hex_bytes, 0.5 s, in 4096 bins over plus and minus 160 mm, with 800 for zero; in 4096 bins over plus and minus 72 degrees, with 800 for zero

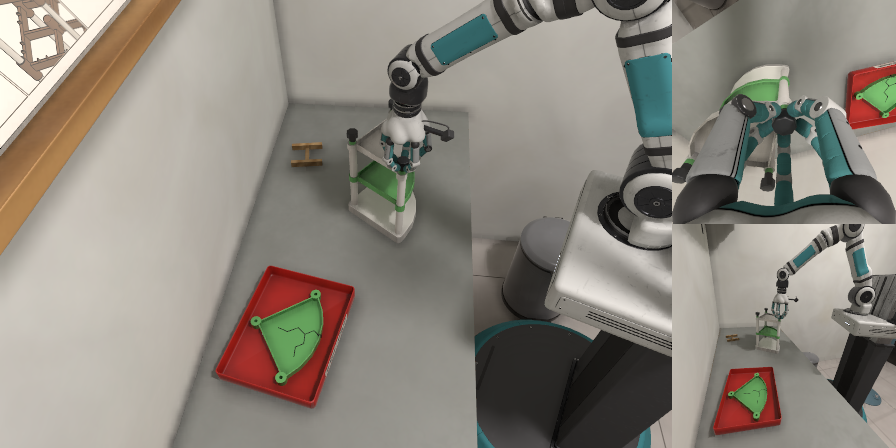R 116 817 868, 0 100 0, -100 0 -7, 24, tips 0 -20 145, 19 -6 146, 13 16 146, -12 16 146, -19 -6 146. Base. Camera 1110, -4 77 64, 100 5 0

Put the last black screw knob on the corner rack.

8077FC7FF8027F4E34F09800800800800800800800800800800800800800800800800800800
